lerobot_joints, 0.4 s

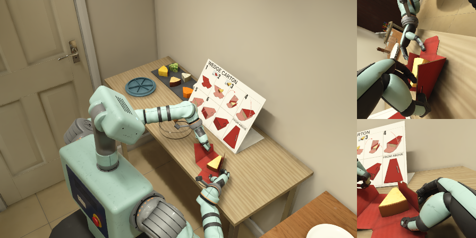R joints 23 28 -47 100 -14 -41 133, 504 -30 16, 42 75 -52, 91 -38 18, 40, tips 13 13 104, 18 66 105, 3 66 105. L joints 55 33 -41 70 113 -80 -57, 555 94 51, 26 -11 -96, 24 97 -5, 15, tips 14 -19 91, 15 -56 92, 5 -36 63. Torso joints 288. Base. Camera -286 -695 1249, 49 57 -66, 75 -66 -2
{"right_j1.pos": 23.0, "right_j2.pos": 27.6, "right_j3.pos": -47.4, "right_j4.pos": 100.3, "right_j5.pos": -13.7, "right_j6.pos": -41.2, "right_j7.pos": 132.9, "right_grip.pos": 50, "right_thumb_x.pos": 13.3, "right_thumb_y.pos": 12.8, "right_thumb_z.pos": 104.4, "right_index_x.pos": 17.7, "right_index_y.pos": 65.6, "right_index_z.pos": 105.4, "right_middle_x.pos": 3.4, "right_middle_y.pos": 65.8, "right_middle_z.pos": 105.0, "left_j1.pos": 54.8, "left_j2.pos": 33.4, "left_j3.pos": -40.8, "left_j4.pos": 70.1, "left_j5.pos": 112.6, "left_j6.pos": -80.4, "left_j7.pos": -57.5, "left_grip.pos": 18, "left_thumb_x.pos": 14.5, "left_thumb_y.pos": -18.9, "left_thumb_z.pos": 90.5, "left_index_x.pos": 14.5, "left_index_y.pos": -56.1, "left_index_z.pos": 91.6, "left_middle_x.pos": 5.4, "left_middle_y.pos": -36.4, "left_middle_z.pos": 62.5, "t1.pos": 288.2, "forward.pos": 0.0, "left.pos": 0.0, "turn_left.pos": 0.0}

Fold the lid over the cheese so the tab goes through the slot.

{"right_j1.pos": 22.8, "right_j2.pos": 27.1, "right_j3.pos": -47.4, "right_j4.pos": 99.6, "right_j5.pos": -14.7, "right_j6.pos": -41.0, "right_j7.pos": 132.9, "right_grip.pos": 57, "right_thumb_x.pos": 3.1, "right_thumb_y.pos": 6.8, "right_thumb_z.pos": 103.5, "right_index_x.pos": 18.1, "right_index_y.pos": 64.4, "right_index_z.pos": 105.3, "right_middle_x.pos": 3.4, "right_middle_y.pos": 65.5, "right_middle_z.pos": 105.0, "left_j1.pos": 53.8, "left_j2.pos": 34.2, "left_j3.pos": -40.7, "left_j4.pos": 73.0, "left_j5.pos": 108.9, "left_j6.pos": -76.1, "left_j7.pos": -52.0, "left_grip.pos": 14, "left_thumb_x.pos": 14.2, "left_thumb_y.pos": -19.2, "left_thumb_z.pos": 90.1, "left_index_x.pos": 15.7, "left_index_y.pos": -48.2, "left_index_z.pos": 91.7, "left_middle_x.pos": 4.5, "left_middle_y.pos": -36.4, "left_middle_z.pos": 62.1, "t1.pos": 287.9, "forward.pos": 0.0, "left.pos": 0.0, "turn_left.pos": 0.0}
